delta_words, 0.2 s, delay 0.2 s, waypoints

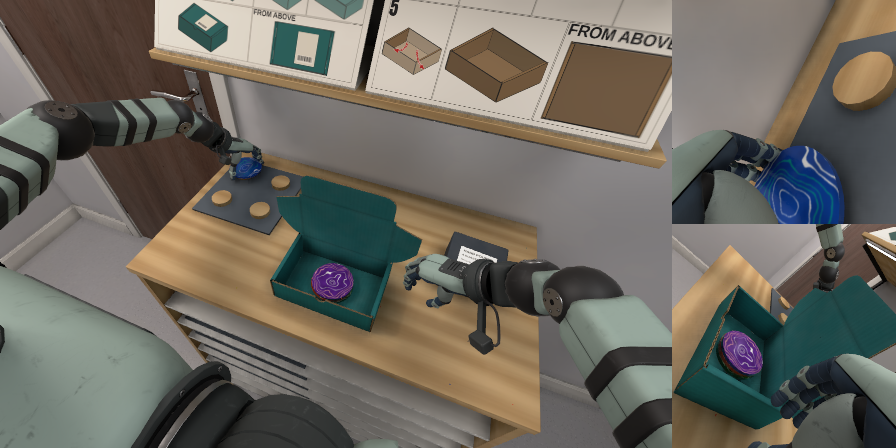R 162 516 294, -13 99 12, -70 -17 69, 31, tips 12 17 104, 17 61 105, 3 61 105, -10 62 102. L -243 621 753, -1 100 1, -67 0 -75, 81, tips 13 10 103, 18 -90 104, 3 -89 105, -10 -86 102. Base. Camera 645, 2 75 66, 100 -2 0

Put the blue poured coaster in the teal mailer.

R right 0 tipaway 0 open 1t500500500i499500500m500499500r500499500 L right 1 up 30 tipaway 0 close 7t500498501i500504502m500500500r500500500 B500500500
